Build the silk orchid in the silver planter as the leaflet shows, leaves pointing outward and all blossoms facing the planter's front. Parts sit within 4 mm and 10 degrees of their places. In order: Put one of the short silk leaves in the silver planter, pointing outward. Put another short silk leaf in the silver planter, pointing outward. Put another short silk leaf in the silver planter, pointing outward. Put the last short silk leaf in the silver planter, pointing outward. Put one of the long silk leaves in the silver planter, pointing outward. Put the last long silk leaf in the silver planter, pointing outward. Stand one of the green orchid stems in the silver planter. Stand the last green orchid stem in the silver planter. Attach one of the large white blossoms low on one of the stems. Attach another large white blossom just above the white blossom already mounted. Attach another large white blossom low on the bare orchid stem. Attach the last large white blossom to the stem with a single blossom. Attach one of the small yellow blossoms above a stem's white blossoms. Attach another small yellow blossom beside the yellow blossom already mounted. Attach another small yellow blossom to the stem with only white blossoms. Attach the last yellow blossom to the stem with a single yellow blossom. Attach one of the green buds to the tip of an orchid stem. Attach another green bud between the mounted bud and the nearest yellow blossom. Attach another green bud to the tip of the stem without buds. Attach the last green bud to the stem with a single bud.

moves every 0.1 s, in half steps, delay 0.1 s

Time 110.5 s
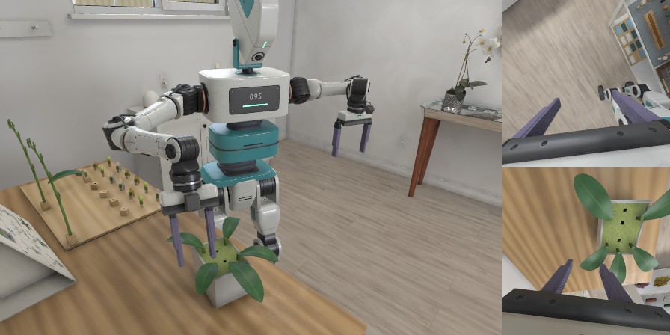C525 R469630404513594470592500539066e405577475 L598622555500600500409500459128e618570626

hold
B499500497
B496500490
R500500500 B492500479
R497500500 B487500467
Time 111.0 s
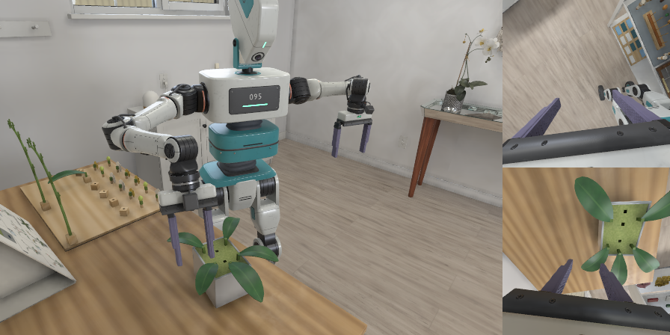C525 R465630405512594469593500537066e402576479 L597622554500600500408500460128e619570623

L498500499 B483501457
R496500502 B480501448
B477501440
B475502433
B473502428
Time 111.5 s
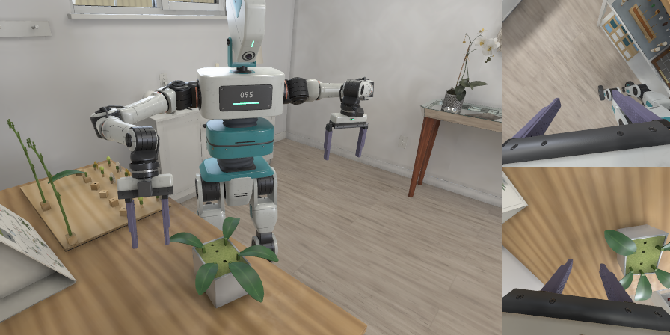C525 R428630423506594468598500519066e378577510 L586622543500600500402500479128e621569605

L500500500 B471502424
R499498502 B471502423
B471502423
R500500500 B471502424
B472502427
